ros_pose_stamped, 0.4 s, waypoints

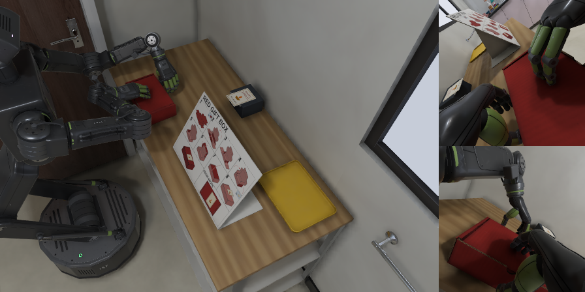R 422 123 67, 35 19 -92, 93 6 37, 73, tips 15 3 125, 21 90 125, 4 92 124, -13 91 122, -28 92 108. L 564 149 51, 0 0 -100, -14 99 0, 45, tips 15 -17 124, 21 -76 125, 4 -77 125, -13 -77 121, -27 -79 109. Base. Camera 224 -1043 1188, 29 54 -79, 90 -44 3
right_pose: {position: {x: 0.4221, y: 0.1234, z: 0.0666}, orientation: {x: 0.656, y: 0.726, z: 0.192, w: 0.068}}
right_gripper: {position: 0.0729}
right_thumb: {thumb_x: 0.0147, thumb_y: 0.0032, thumb_z: 0.1246}
right_index: {index_x: 0.0211, index_y: 0.0900, index_z: 0.1253}
right_middle: {middle_x: 0.0039, middle_y: 0.0922, middle_z: 0.1244}
right_ring: {ring_x: -0.0127, ring_y: 0.0910, ring_z: 0.1218}
right_little: {little_x: -0.0277, little_y: 0.0922, little_z: 0.1082}
left_pose: {position: {x: 0.5641, y: 0.1491, z: 0.0511}, orientation: {x: 0.068, y: -0.998, z: -0.001, w: 0.001}}
left_gripper: {position: 0.0445}
left_thumb: {thumb_x: 0.0155, thumb_y: -0.0171, thumb_z: 0.1238}
left_index: {index_x: 0.0209, index_y: -0.0765, index_z: 0.1254}
left_middle: {middle_x: 0.0042, middle_y: -0.0767, middle_z: 0.1251}
left_ring: {ring_x: -0.0125, ring_y: -0.0770, ring_z: 0.1213}
left_little: {little_x: -0.0275, little_y: -0.0787, little_z: 0.1090}
base: {forward: 0.0000, left: 0.0000, turn_left: 0.000}

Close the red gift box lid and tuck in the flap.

right_pose: {position: {x: 0.4185, y: 0.1207, z: 0.0746}, orientation: {x: 0.657, y: 0.728, z: 0.186, w: 0.061}}
right_gripper: {position: 0.0498}
right_thumb: {thumb_x: 0.0147, thumb_y: 0.0142, thumb_z: 0.1246}
right_index: {index_x: 0.0211, index_y: 0.0771, index_z: 0.1253}
right_middle: {middle_x: 0.0040, middle_y: 0.0790, middle_z: 0.1255}
right_ring: {ring_x: -0.0127, ring_y: 0.0783, ring_z: 0.1218}
right_little: {little_x: -0.0276, little_y: 0.0794, little_z: 0.1090}
left_pose: {position: {x: 0.5739, y: 0.1509, z: 0.0551}, orientation: {x: 0.066, y: -0.998, z: 0.003, w: 0.001}}
left_gripper: {position: 0.0604}
left_thumb: {thumb_x: 0.0155, thumb_y: -0.0091, thumb_z: 0.1238}
left_index: {index_x: 0.0209, index_y: -0.0845, index_z: 0.1254}
left_middle: {middle_x: 0.0042, middle_y: -0.0842, middle_z: 0.1251}
left_ring: {ring_x: -0.0125, ring_y: -0.0850, ring_z: 0.1213}
left_little: {little_x: -0.0275, little_y: -0.0867, little_z: 0.1090}
base: {forward: 0.0009, left: -0.0008, turn_left: -0.001}
